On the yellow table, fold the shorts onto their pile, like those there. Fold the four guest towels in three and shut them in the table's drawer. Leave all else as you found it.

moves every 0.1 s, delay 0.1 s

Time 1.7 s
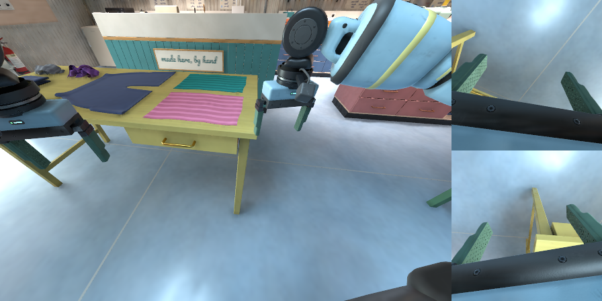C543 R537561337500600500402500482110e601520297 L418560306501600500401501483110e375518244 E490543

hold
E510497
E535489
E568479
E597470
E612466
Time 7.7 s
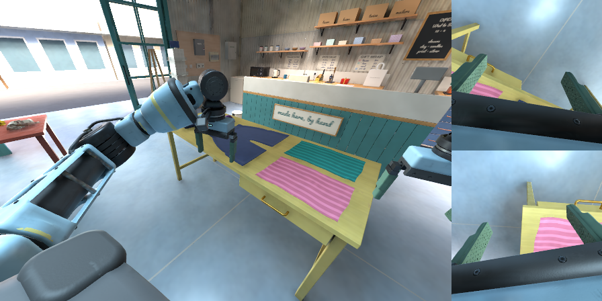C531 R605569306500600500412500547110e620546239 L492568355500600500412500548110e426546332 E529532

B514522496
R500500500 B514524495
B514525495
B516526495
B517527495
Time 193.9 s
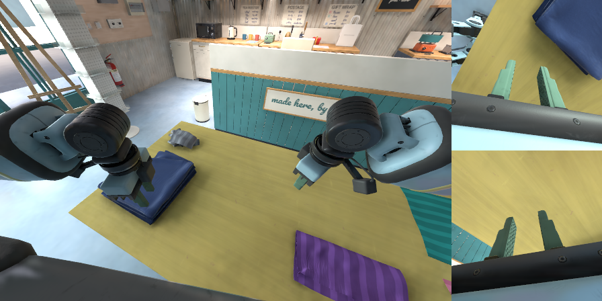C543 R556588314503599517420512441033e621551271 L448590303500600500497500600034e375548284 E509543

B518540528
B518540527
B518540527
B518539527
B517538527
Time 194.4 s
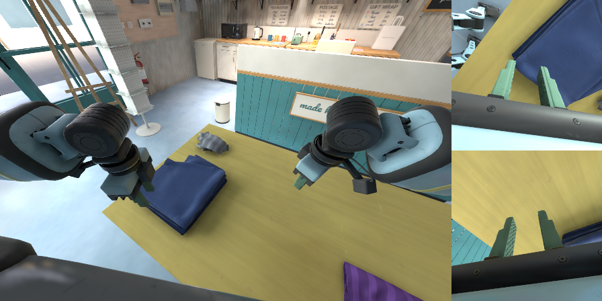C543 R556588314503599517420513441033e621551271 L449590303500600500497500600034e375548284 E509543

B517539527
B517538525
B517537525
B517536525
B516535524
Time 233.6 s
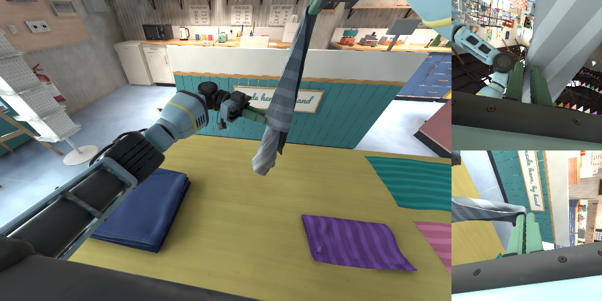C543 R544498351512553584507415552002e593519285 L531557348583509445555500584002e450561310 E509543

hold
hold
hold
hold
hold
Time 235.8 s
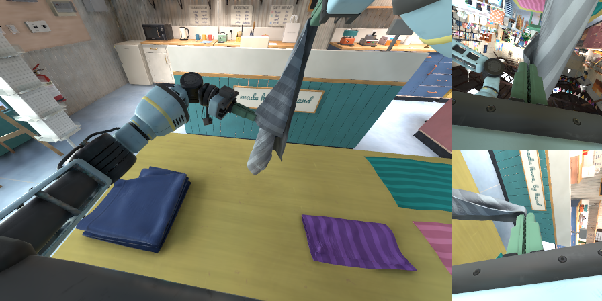C543 R548503352512554583508416553002e596523285 L521557351590527465537498593002e428562310 E509543

R503507501 L486498505505491507500
R504507502 L487497505505491507500
R504506502499500501500 L487497505505490507500
R504506501 L488497505505490507500
R503506501 L488496505506492507500
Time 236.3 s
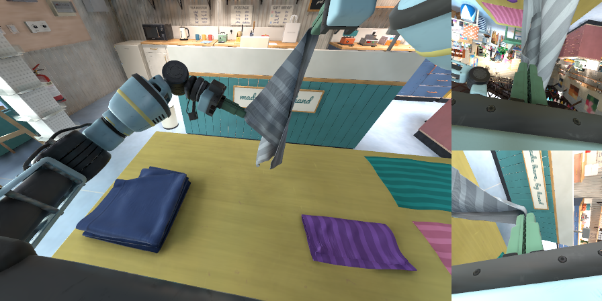C543 R550506352512555583508416554002e598525285 L513555354590542485519493598002e415558308 E509543

R503506501499500500500 L488496505506492507500e483484497
R502506501 L488496505506492508500
R502505501499500500500 L488495505506492508500
R502506501498500500500 L489495505506492508500
R502505501 L489493505507492508500
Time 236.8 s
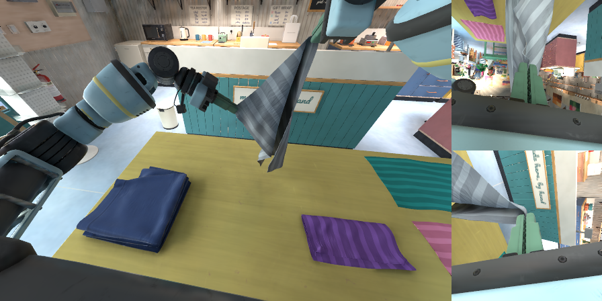C543 R551510353512557581508418556002e599527285 L507553357583555504506483598002e408550307 E509543

R502505502499500501500 L489492505506491508500
R502505501499500501500 L489492505506491507500
R502505501499500500500 L490492505506492508500
R502505501499500500500 L491491504506492508500
R502505501 L491491504507492508500
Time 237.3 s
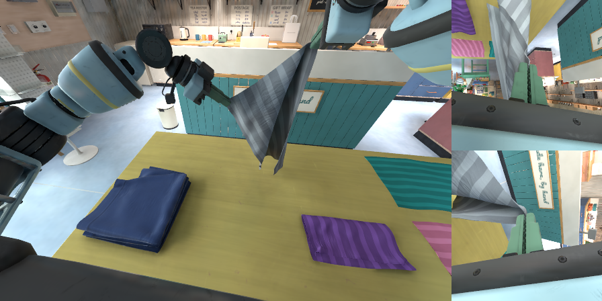C543 R552513354512558580508419558002e600529285 L501548359572565524494472596002e404542305 E509543

R502505501499500500500 L491491505507492508500
R502505501498500500500 L492491505506492508500
R502505501 L493490504506492507500
R502505502499500501500e502499499 L495491504507493508500
R501504501499500501500 L496490504507495509500
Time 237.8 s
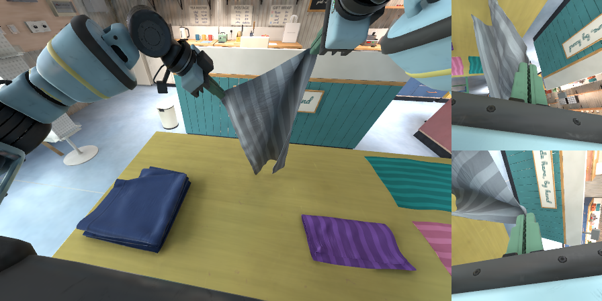C543 R553516355511560579509420560002e601530284 L497543362557571542485459590002e403534304 E509543

R501504501499500500500 L496490503507497510500
R502505501499500500500 L495489503508498510500e505484499
R502506502 L496489503508498510500e505482498
R501505501499500500500 L496488504508498510500
R502504501 L496488504508498510500
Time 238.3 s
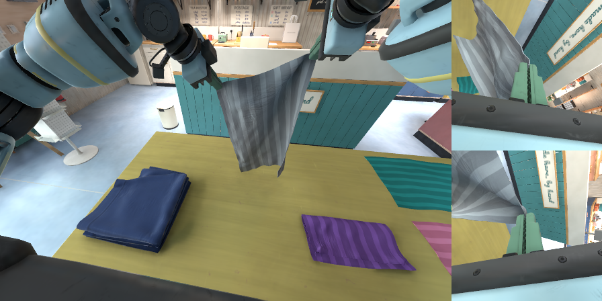C543 R554519355511562578509421561002e601531284 L494537364541573555491444582002e407525304 E509543

R502505501499500500500 L496488503508498510500
R502505501499500501500 L497488503508498510500
R501504501499500501500 L497487503508498510500
R501504502499500500500 L497486503508498510500
R501505502499500500500 L497486503508498510500
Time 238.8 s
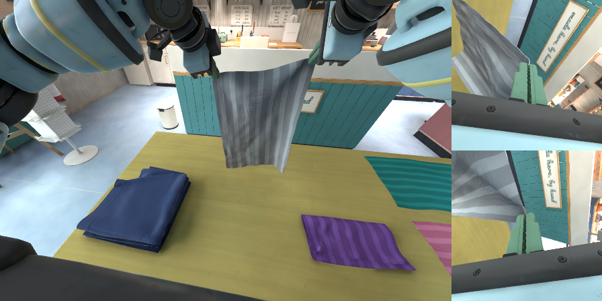C543 R555521356511563577509422563002e602533284 L492530365524571566500432573002e411518304 E509543

R501505501499500500500 L497486503508498510500
R502504501499500500500 L497486502508498509500
R502503501 L498488501506498507500
R501502501 L499492501504499506500
L500496501503500503500
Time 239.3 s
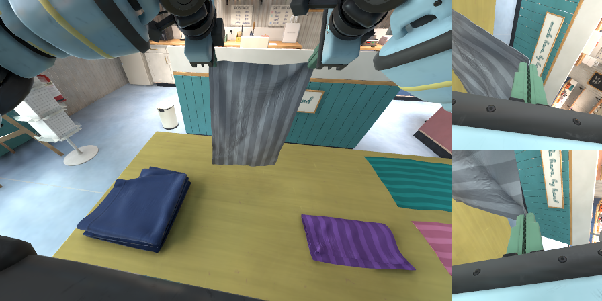C543 R556523357511564576509423563002e602534284 L491524366511565575509424564002e416512303 E509543

R500501500
L499500500500500500500
hold
hold
hold
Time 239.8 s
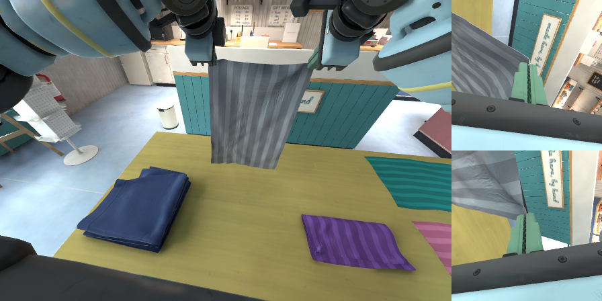C543 R556523357511564576509423563002e602534284 L491523366511564576509423564002e416512303 E509543

hold
hold
hold
hold
hold
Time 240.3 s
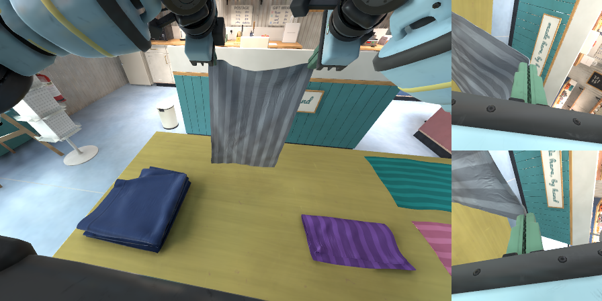C543 R556523357511564576509423563002e602534284 L491523366511564576509423564002e416512303 E509543

hold
hold
hold
hold
hold
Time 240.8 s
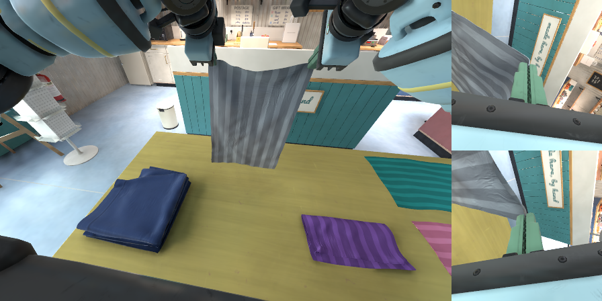C543 R556523357511564576509423563002e602534284 L491523366511564576509423564002e416512303 E509543

hold
hold
hold
hold
hold
hold
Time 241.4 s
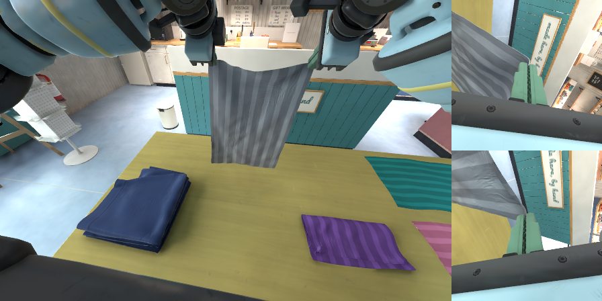C543 R556523357511564576509423563002e602534284 L491523366511564576509423564002e416512303 E509543

hold
B494500500
B480500500
B466500500
B460500500
B465500501
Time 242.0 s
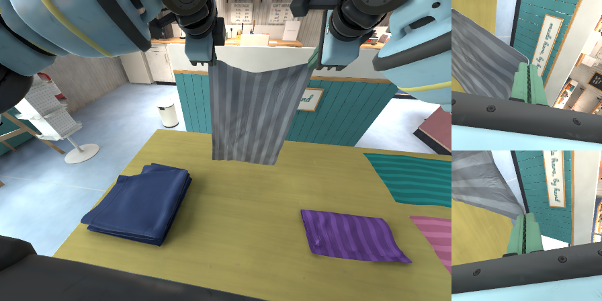C543 R556524357511564576509423564002e602534281 L491524366511565575509424564002e415512300 E509543

B480500501
hold
hold
hold
hold
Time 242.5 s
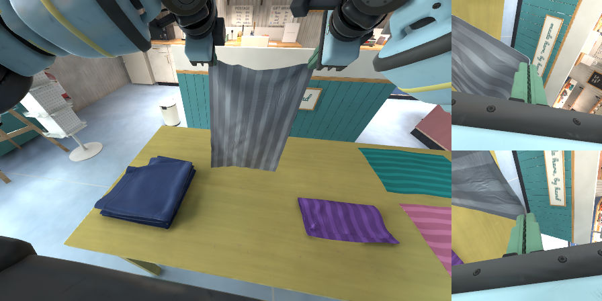C543 R556524357511564576509424564002e602534283 L491524366511565575509424564002e415512302 E509543

R499497496500500500500
hold
R500501502
hold
hold
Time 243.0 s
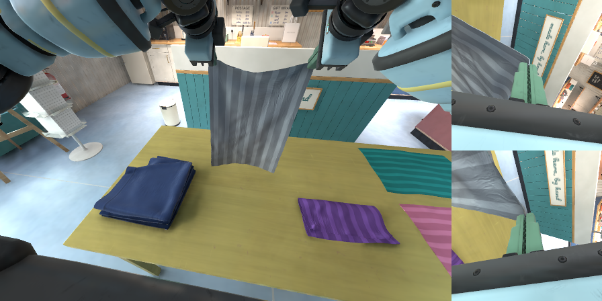C543 R555523357511565576509424564002e602534284 L491523366511564576509424564002e416512302 E509543

hold
hold
hold
hold
hold
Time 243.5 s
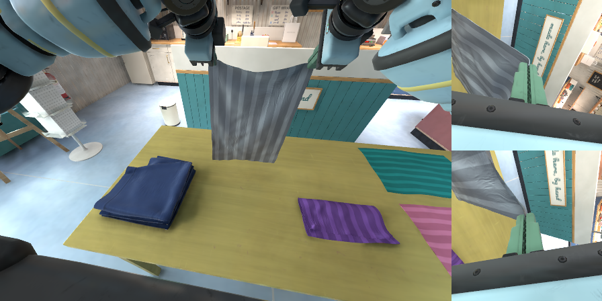C543 R555523357511564576509424564002e602534284 L491523366511564576509424564002e416512302 E509543

hold
hold
hold
hold
hold
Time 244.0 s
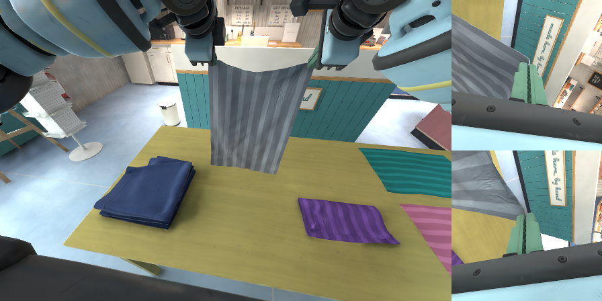C543 R555523357511564576509424564002e602534284 L491523366511564576509423564002e416512303 E509543

hold
hold
hold
hold
hold
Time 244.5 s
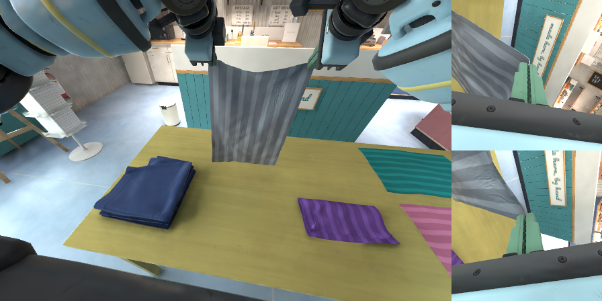C543 R555523357511564576509424564002e602534284 L491523366511564576509423564002e416512303 E509543

hold
hold
hold
hold
hold
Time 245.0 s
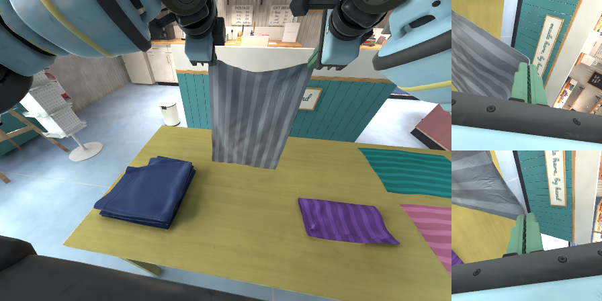C543 R555523357511564576509424564002e602534284 L491523366511564576509423564002e416512303 E509543

hold
hold
hold
hold
hold
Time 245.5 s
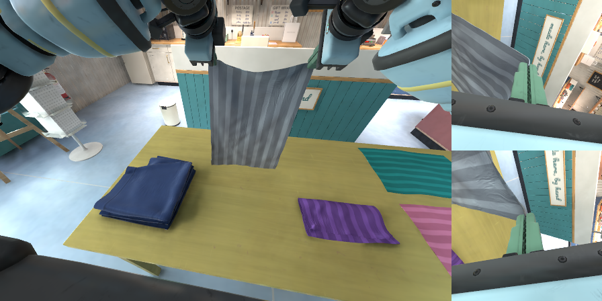C543 R555523357511564576509424564002e602534284 L491523366511564576509423564002e416512303 E509543

hold
hold
hold
hold
hold
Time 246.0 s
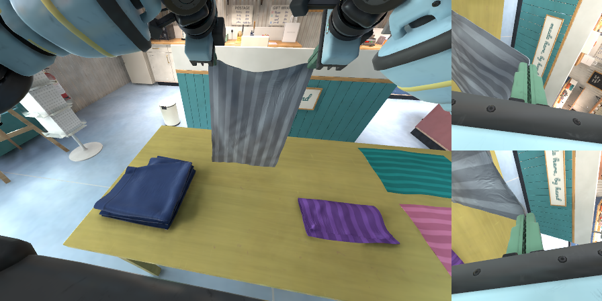C543 R555523357511564576509424564002e602534284 L491523366511564576509423564002e416512303 E509543

hold
hold
hold
hold
hold
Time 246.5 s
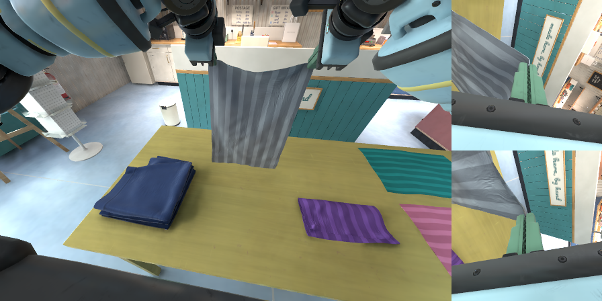C543 R555523357511564576509424564002e602534284 L491523366511564576509423564002e416512303 E509543

hold
hold
hold
hold
R501507502499499499500 L500506503499500500500
R503514505497498499500 L499512505498500500500
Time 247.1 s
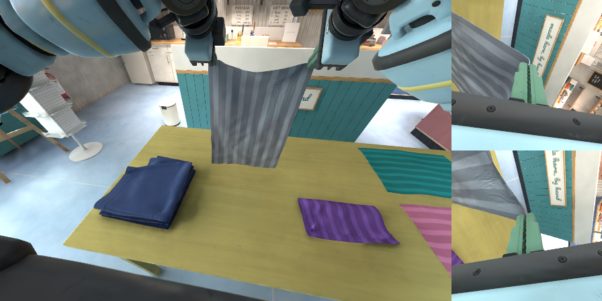C543 R555524357511565576509424564002e602535284 L491523366511564576509424564002e416512303 E509543

R504521506496498498500 L499518506497500501500
R504525504495497498500 L499521505496500501500
R502526499494497498500 L499522500494500501500
R500523494493497498500 L498521495493500501500
R498520486493497498500 L497519487493500501500
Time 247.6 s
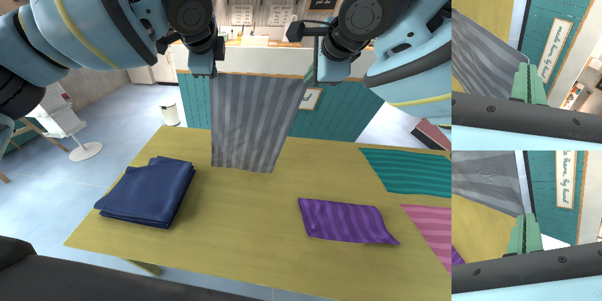C543 R557536358510571570503429571002e604541284 L490534368510571570510429570002e415517304 E509543

R497520480492497499500e507505496 L496519479493500501500
R496518475492498499500e510501494 L496517474493500501500
R496518471492498499500e512495492 L496517472493500501500
R496518471492497499500e514490490 L495518472492500502500
R496518473492497499500e512492491 L496518473492500502500
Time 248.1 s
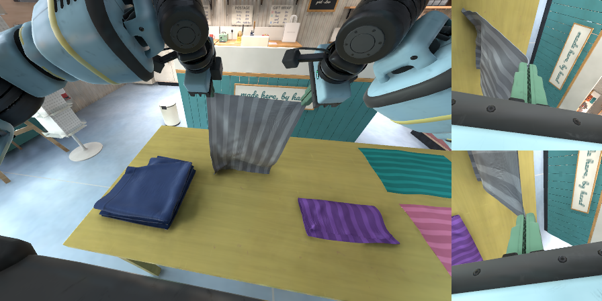C543 R555546346508580560497440580002e610540280 L489544356509579560511439579002e411520304 E509543

R497520475492498499500e510496493 L496520475493500501500
R497520478493498500500e509497493 L496520478493500501500e493504499
R496520479493498500500e508501494 L496520479493500501500
R497519479493498500500 L497518479494500501500
R497521478493498501500 L496521478494500501500
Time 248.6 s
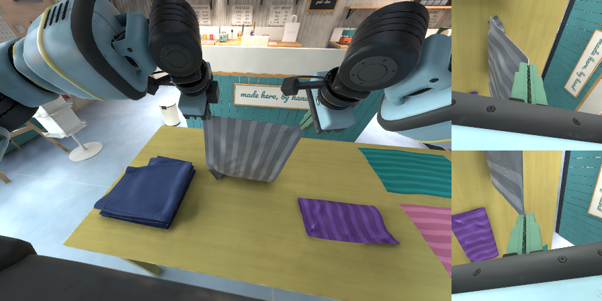C543 R553557333507587550493451587002e614540277 L487555343507587549512450586002e408523304 E509543

R497520479494498501500e506502495 L496520479494500501500
R497520479493499500500e508497494 L497520479493500501500
R498519479493499500500e506501495 L497520479493500502500
R497520479494498501500e505507496 L496520480494500502500
R497521480494498500500 L496520480494500501500
